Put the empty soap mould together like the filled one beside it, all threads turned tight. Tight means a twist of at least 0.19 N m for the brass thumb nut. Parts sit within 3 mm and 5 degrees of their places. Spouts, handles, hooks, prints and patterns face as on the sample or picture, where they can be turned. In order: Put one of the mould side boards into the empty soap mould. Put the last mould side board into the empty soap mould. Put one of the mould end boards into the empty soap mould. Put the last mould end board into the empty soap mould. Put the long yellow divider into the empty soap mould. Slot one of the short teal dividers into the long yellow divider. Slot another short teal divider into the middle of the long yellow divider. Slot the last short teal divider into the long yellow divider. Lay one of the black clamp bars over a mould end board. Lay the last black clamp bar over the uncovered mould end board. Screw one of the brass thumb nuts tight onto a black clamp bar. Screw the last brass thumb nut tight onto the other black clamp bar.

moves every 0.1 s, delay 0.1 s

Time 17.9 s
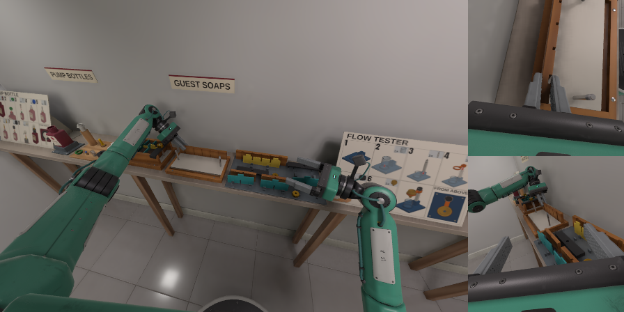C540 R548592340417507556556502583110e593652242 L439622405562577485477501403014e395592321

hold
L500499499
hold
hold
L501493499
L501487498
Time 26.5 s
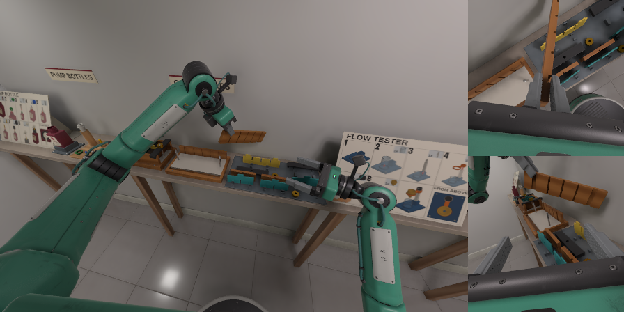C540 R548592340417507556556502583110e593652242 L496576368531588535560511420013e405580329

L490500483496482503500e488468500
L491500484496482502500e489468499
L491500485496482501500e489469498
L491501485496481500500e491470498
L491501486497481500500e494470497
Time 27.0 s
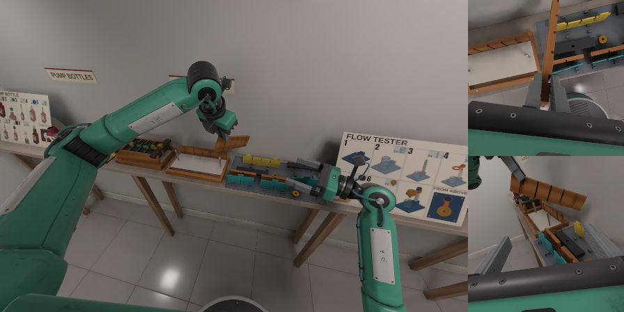C540 R548592340417507556556502583110e593652242 L491577360514592536583509444013e398563329

L492502487498482500500e494469496
L492503489498481499500e495476496
L492503490499481499500e496478496
L492504491500481499500e498483497
L493504492501481499500e500486498
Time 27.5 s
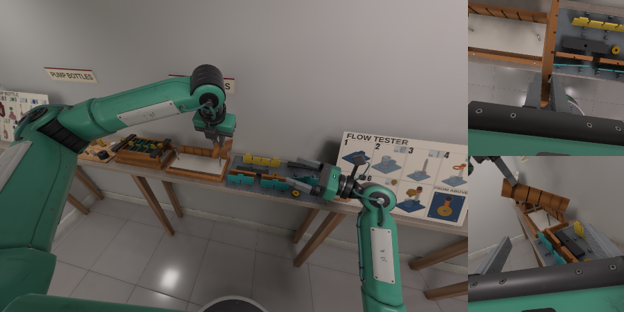C540 R548592340417507556556502583110e593652243 L486579355501594535597508476013e395548327

L493505493501481499500e501485498
L493505494502481499500e503488499
L493506495503481499500e504488499
L494507497504482499500e504484498
L494507499504482500500e506485499
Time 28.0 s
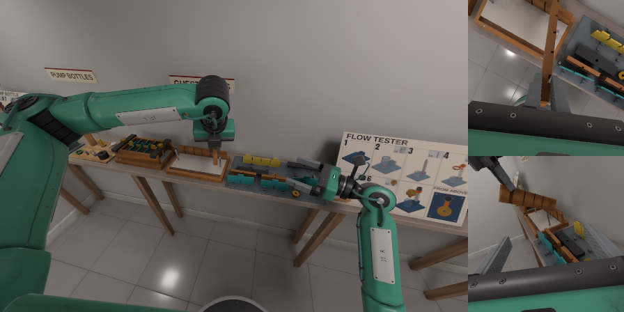C540 R548592340417507556556502583110e593652242 L483583352490592537599506512013e395541326

L494508499505481500500e509483499
L495509500506482501500e511486501
L495509502506482502500e512488502
L495509503506482502500e515486502
L495510504506482502500e517484501
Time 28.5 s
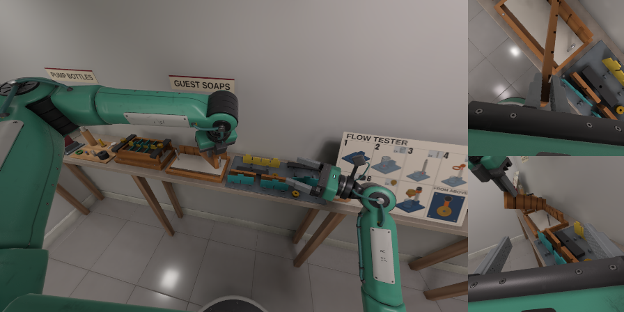C540 R548592340417507556556502583110e593652242 L480588353475588539589505545013e400533326

L495510504507482503500e521482501
L495512505507483504500e524484502
L496512507506483505500e527483502
L496513508506483505500e528493505
L496514508506483506500e530494505
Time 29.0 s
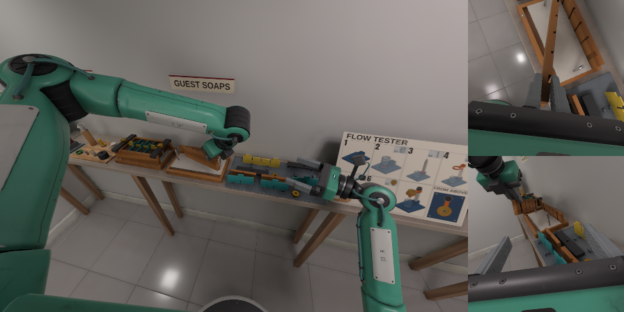C540 R548592340417507556556502583110e593652243 L477595357456581538569504572013e411523326

L496516509506483506500e534495505
L497516510506483507500e533502506
L498519511506483507500
L498522512505484508500
L498523512504484508500
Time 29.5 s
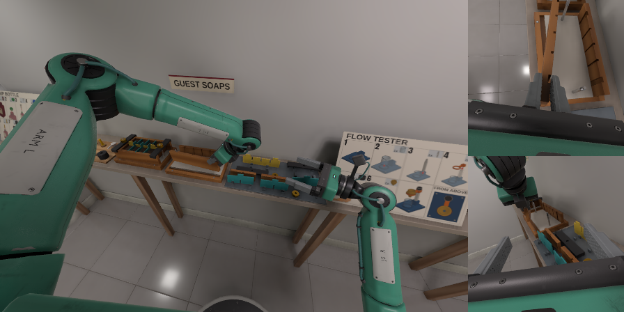C540 R547592340417507556556502583110e593652243 L476605362436571528542502591013e426524329

L499525511504485508500
L499522508503490505500
L499516503501495502500
L499507500
L499501499
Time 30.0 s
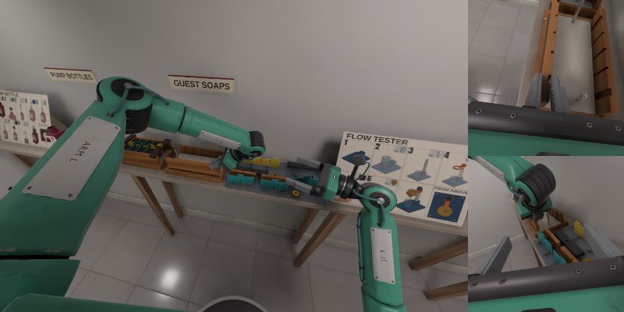C540 R547592340417507556556502583110e593652242 L475616367425564518524501597013e437535333

L499499499501500501500
hold
L500499499500500501500
hold
L499500499
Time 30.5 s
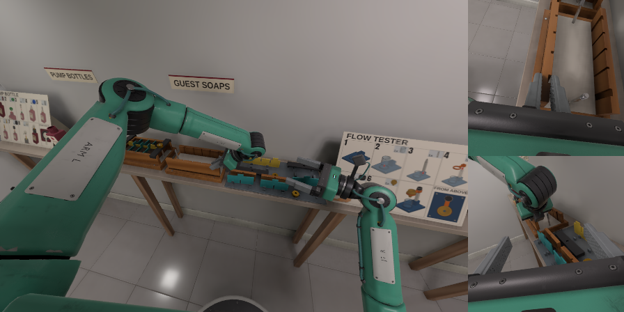C540 R547592340417507556556502583110e593652242 L475616367424563518524501597013e438535333

L499502499500500501500
L499503500
L499503500500500501500
L499502499500500501500
L499502499
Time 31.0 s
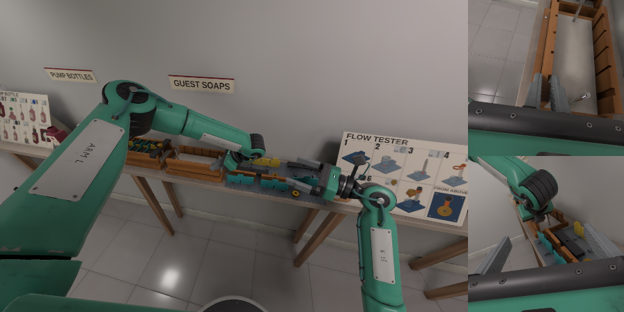C540 R547592340417507556556502583110e593652242 L475618367424562517524502597013e439537333

hold
L500500500
L500501499
L499501499
hold
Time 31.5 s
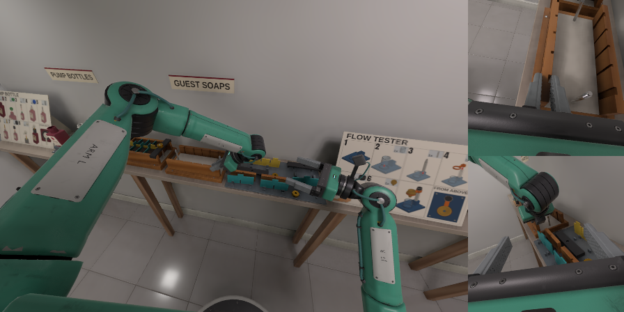C540 R547592340417507556556502583110e593652243 L475619367423562518524502597013e439538334

hold
L499499499
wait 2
L499500500
L498502500
L498502500501500500500
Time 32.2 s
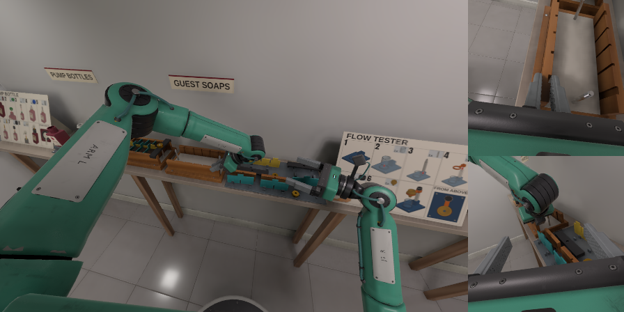C540 R547592340417507556556502583110e593652243 L475620367424562517524502597013e439538334

L499502499
hold
hold
L499500500500500500510
L499500500500500500507
hold
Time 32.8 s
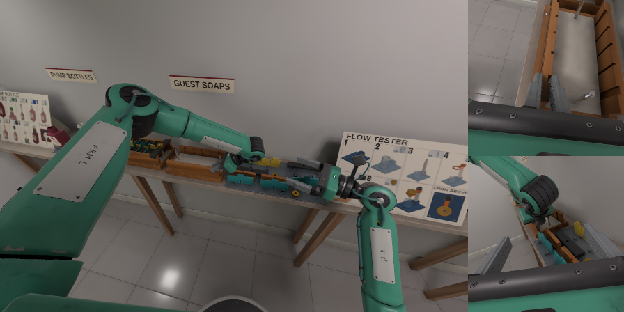C540 R547592340417507556556502583110e593652243 L475621367424562518524501597014e439538334

hold
hold
hold
L499493499
L499487499500501499500
L500484500499505497500
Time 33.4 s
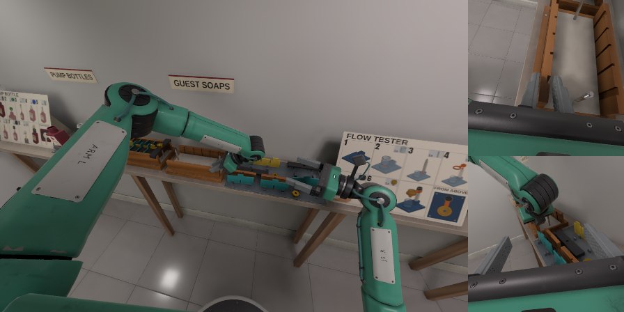C540 R547592340417507556556502583110e593652242 L475619367424562518524501597020e439538334

L501486501498510495500
L502491502498514493500
L503496502497516491500
L505499501496517491500
L506499501496517492500
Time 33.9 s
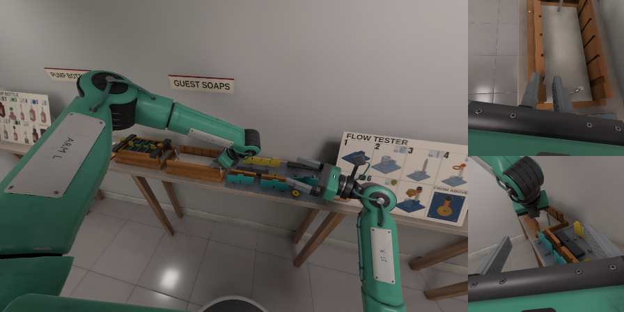C540 R547592340417507556556502583110e593652243 L476615368437572530545502589020e431532332

L505500501496517493500
L505500501495517493500e481497497
L506499500494517493500e481496496
L506499499494517493500
L506499500495517494500
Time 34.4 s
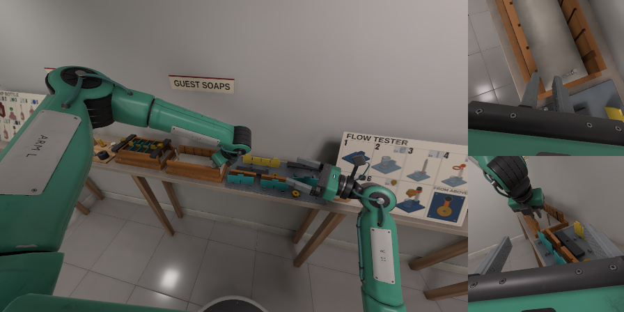C540 R548592340417507556556502583110e593652242 L480615369458582539571502571020e421529330

L506499500495518495500
L507500499494518496500
L506500499494518496500
L506500499495518497500
L506499499495518497500
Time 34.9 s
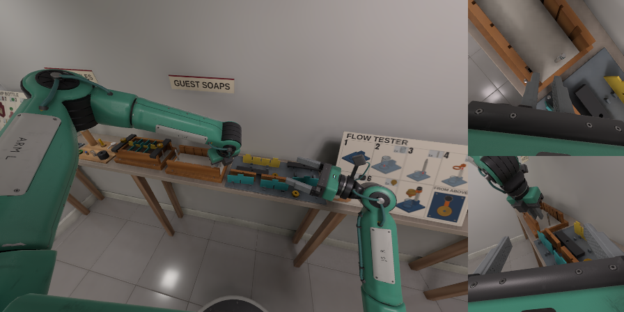C540 R547592340417507556556502583110e593652243 L483615369479589540590502544020e411530329

L507499499495518498500e490502498
L506499499495518498500e492502498
L506500498496519499500e492503498
L506500498496519499500
L506499499497519499500
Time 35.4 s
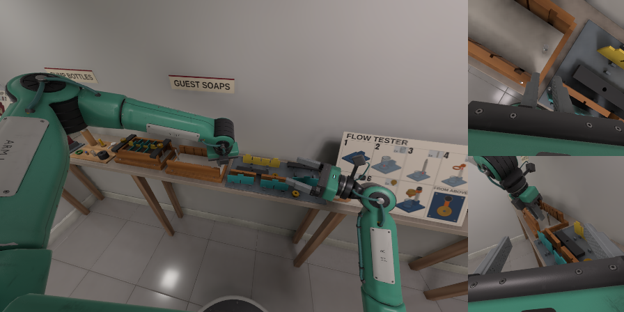C540 R548592340417507556556502583110e593652242 L487615369495593536599501510020e405531327

L506499499498518500500
L506500499499518500500
L507500499499519500500
L506499499499519500500
L506499498500519500500e495503499
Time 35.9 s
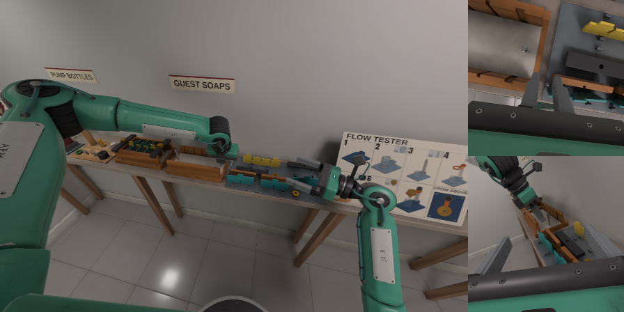C540 R548592340417507556556502583110e593652243 L491615369507594532597501476020e401534327

L506499498501519499500e495503499
L506499499502519499500e494504499
L506500499502519499500
L506500499502519498500
L506500499503519498500
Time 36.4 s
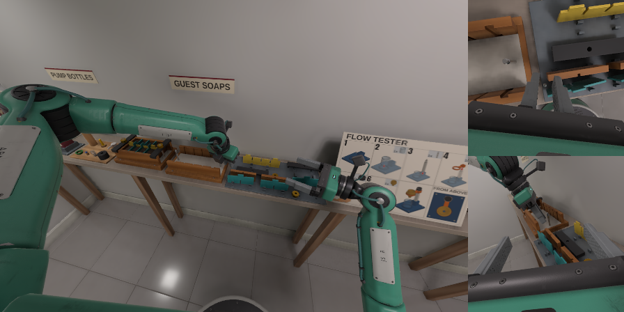C540 R548592340417507556556502583110e593652242 L494616368519594529582501443020e398536326

L506499499503519497500
L507499498503519497500
L506500498504518496500
L506500498504518496500
L506500498503518495500e492510498
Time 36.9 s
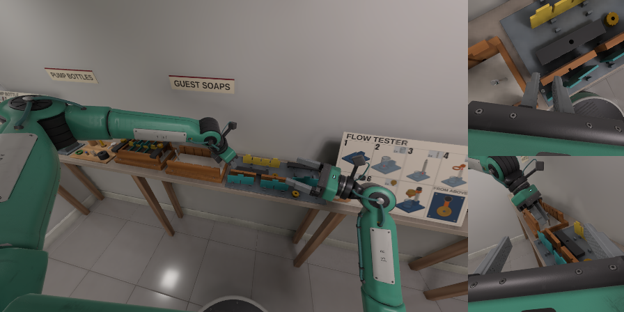C540 R548592340417507556556502583110e593652242 L498616368535590525558501419020e394541325

L507499499503518494500
L506499498503518494500
L506499498503518494500
L505500497503518493500
L505500497502518493500
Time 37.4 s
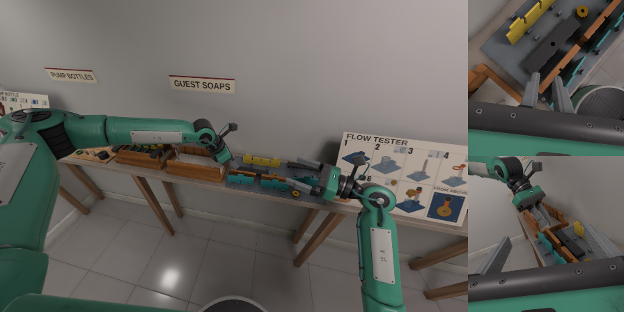C540 R548592340417507556556502583110e593652242 L502616367551585515528500404020e389548324

L505500497501518493500
L506500497501518492500
L505500496501518492500
L504500496501518492500
L503500496500517493500
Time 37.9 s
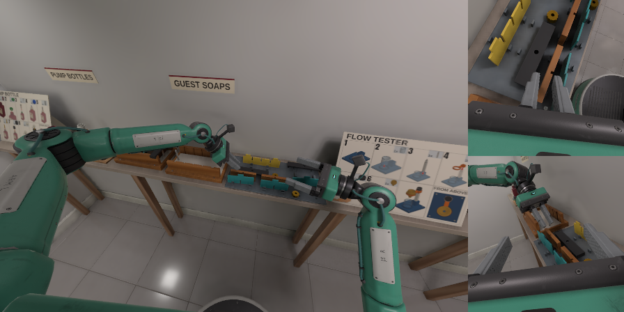C540 R548592340417507556556502583110e593652242 L504617366565576497495500400020e387560323

L502500496499514494500
L501500497499511495500
L501500498500506497500
hold
hold
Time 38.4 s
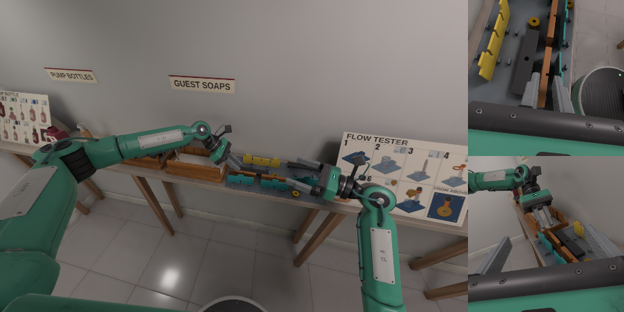C540 R548592340417507556556502583110e593652242 L505617365569570483476500403020e389569324

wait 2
L500504499
L500510500
L500516500501500501500
L499518499
L499514499
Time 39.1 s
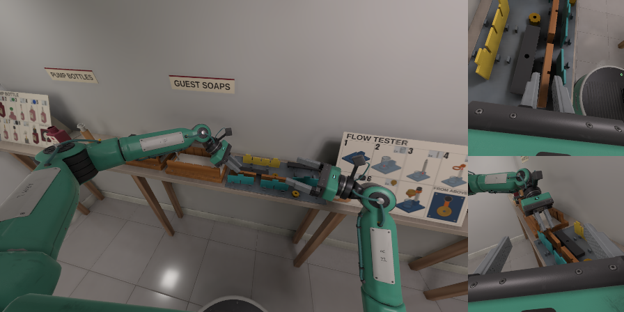C540 R548592340417507556556502583110e593652242 L505621365569571484476501403020e389571324

L500509499e501503500
Le502500501
L500500499
hold
L499500499500500500480
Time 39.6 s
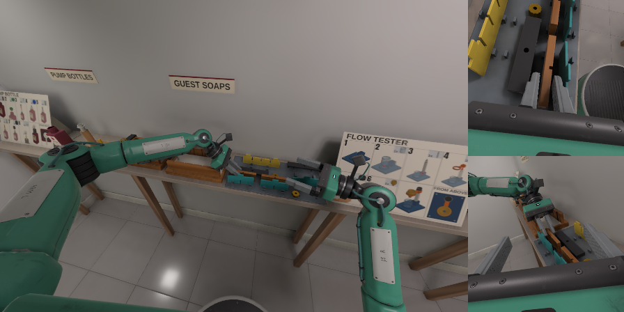C540 R548592340417507556556502583110e593652242 L505626365569571484476501403020e389572324

hold
L500499499
hold
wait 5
L501499499
hold
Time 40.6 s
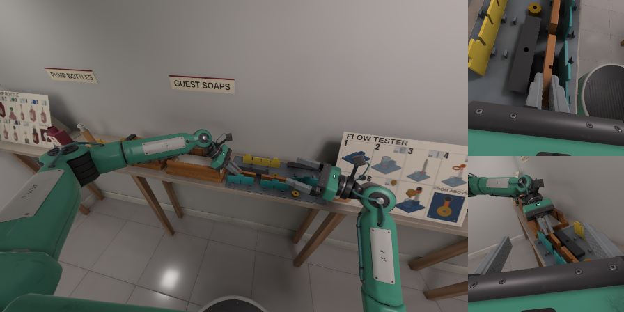C540 R548592340417507556556502583110e593652242 L505626365569571484476501403011e389573324

L500499499
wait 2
L500495499
L500491499
L500484499
L501480499
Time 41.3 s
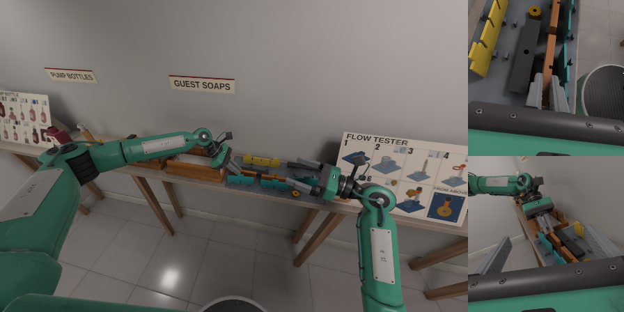C540 R548592340417507556556502583110e593652242 L505624365569571484476501403011e389572324

L501482499
L501487499
L500493499
hold
hold
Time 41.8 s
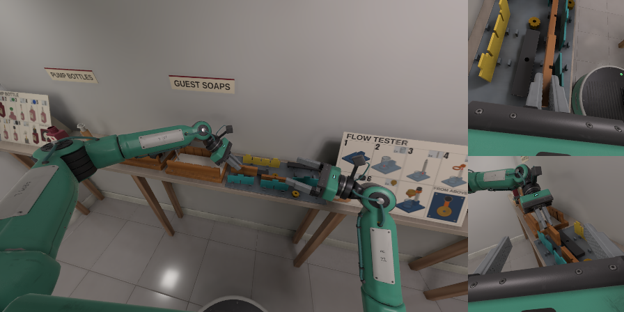C540 R548592340417507556556502583110e593652242 L506617365569571484476501403011e389568324

hold
L498494500500497500500
L496487502500493500500
L490481503500488500500
L484479505500485500500
L477481507500483500500e478480487
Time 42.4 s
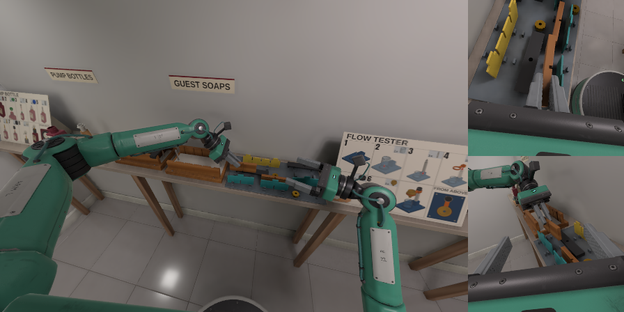C540 R548592340417507556556502583110e593652242 L504613366570571491486501401011e386565322

L473483508500482500500
L472485508500482500500
L470486509500482500500
L469489509500482500500
L467490509500482500500
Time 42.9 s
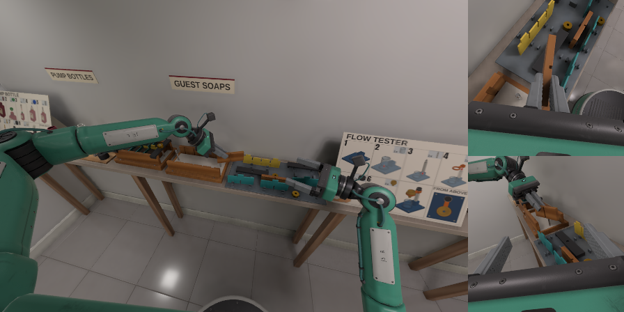C540 R548592340417507556556502583110e593652242 L490605371569571514519501402011e373556314

L467492509500481500500
L466493509500481500500e482488481
L466494509500482500500
L465495509500482500500
L465497509500482500500
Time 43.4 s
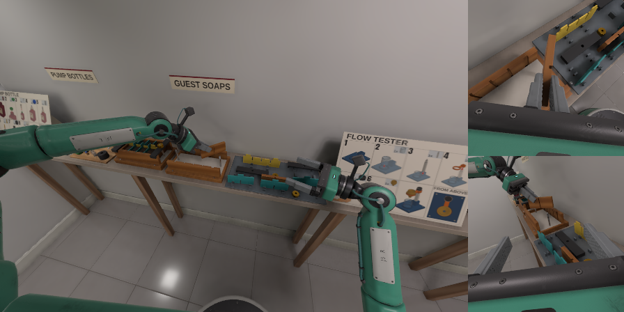C540 R548592340417507556556502583110e593652243 L472601377560571536551501414011e363549303

L465498509500481500500
L466500508500481500500
L466501508500481500500e490499487
L467502508500482500500e493500490
L468502508500482500500e494501491
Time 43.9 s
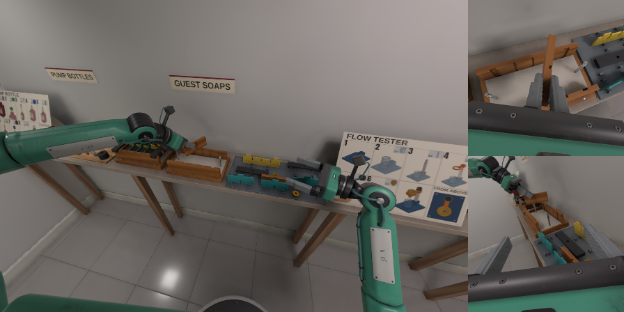C540 R548592340417507556556502583110e593652242 L453601382544571554577501436011e356549295

L470505507500482500500
L472507506500481500500
L476509505500482500500
L481511504500483500500
L489512502500488501500
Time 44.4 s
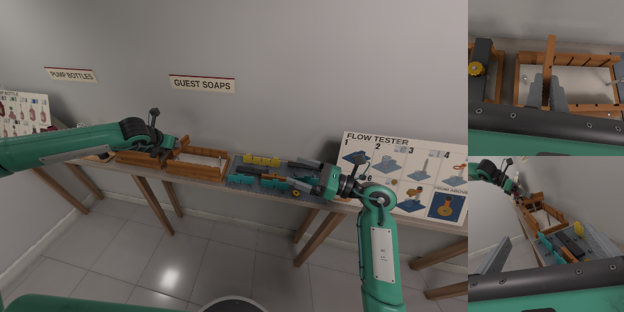C540 R548591340417507556556502583110e594652243 L438604386524571566594501465011e353551291

L496512500500495501500
hold
L500501498
L501499498
hold
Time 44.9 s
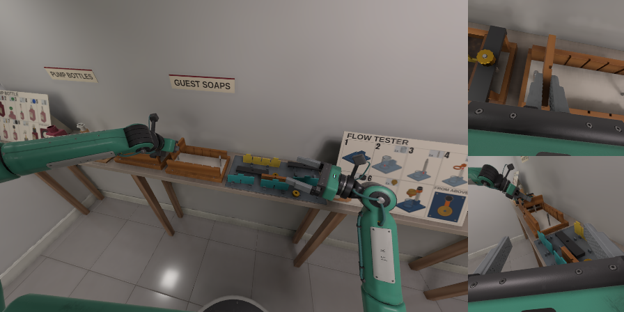C540 R548591340417507556556502583110e594652243 L434608387516571568597501475011e353553292

hold
hold
L500500499500499500500
L501502500
L501503500
L501503500
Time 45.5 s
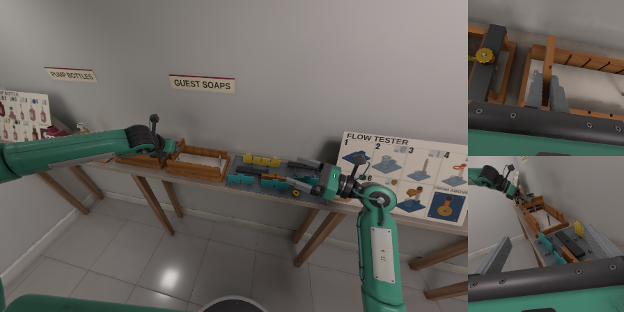C540 R548591340417507556556502583110e594652243 L435609387516572568597501476011e354553292

L500502499
L500501499
L501501499
L501501498
L501501498
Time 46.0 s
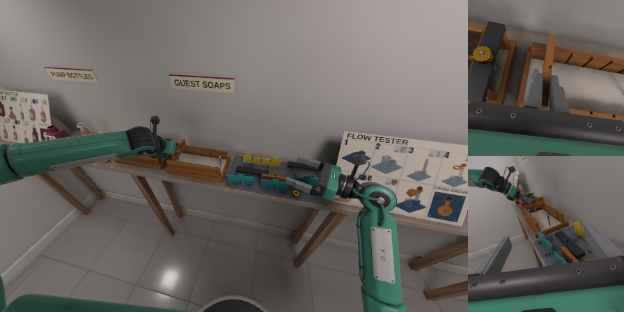C540 R548591340417507556556502583110e594652243 L435611387516572568597501476011e354554293

L500501499
hold
hold
hold
L501503499
L501508499e503501504
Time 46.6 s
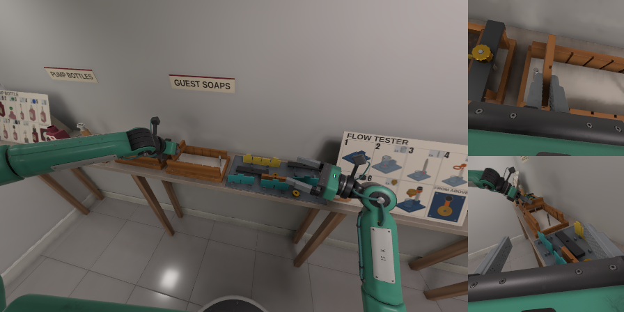C540 R548591340417507556556502583110e594652243 L435612387516572568597501476011e354554293

L501513499e501502503
Re499499500 L501514499501500500500e502505503
L500515498e501506502
L500514499
L501508500
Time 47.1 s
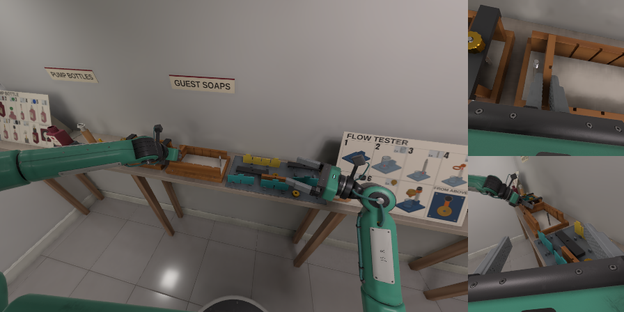C540 R548592340417507556556502583110e593652242 L435620387516571568597501476011e354556294

L501505499
hold
hold
hold
L500500499500500500510
L500500499500500500507
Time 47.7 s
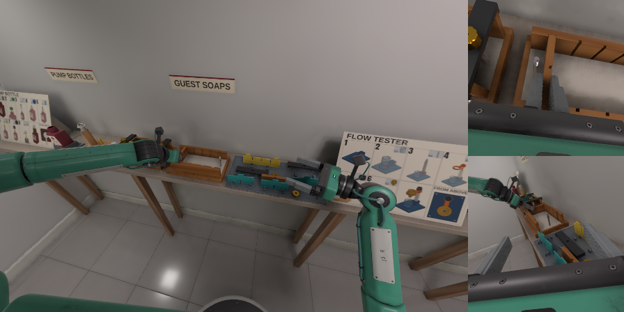C540 R548592340417507556556502583110e593652243 L435622387516571568597501476011e355558294

hold
hold
hold
hold
R500499500498498497483 L501493499
R500500502496496493461 L500485499
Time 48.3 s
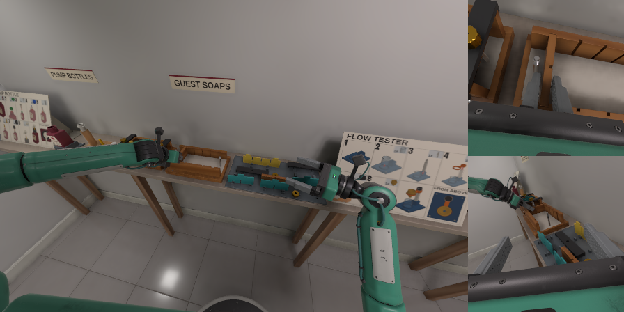C540 R548592340417507556556502583110e593652243 L435622387516571568597501476018e355558294

R500503507495494489500 L500473499
R499506511493492487471 L500463498501501500500e496486494
R498509514493491485500 L500454497502503500500e496483492
R498512514493491485482 L500449496503506499500e493484487
R499515515494491484500 L498448493504508498500e490490482
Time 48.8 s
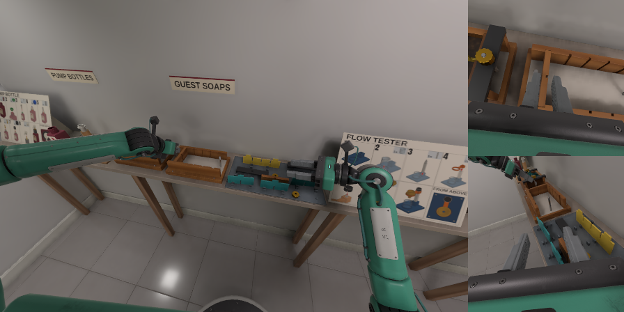C540 R547595345415529544546501589052e605644256 L434608387517570569597502474018e353553291

R499515515494491484487 L496446491506510498500e488492478
R499519514495492484500 L495453488507512498500e487495475
R499524514495492484500 L495461486508514497500
R501529513496492484500 L496476489506512497500
R501531510497492485500 L498489493504509497500
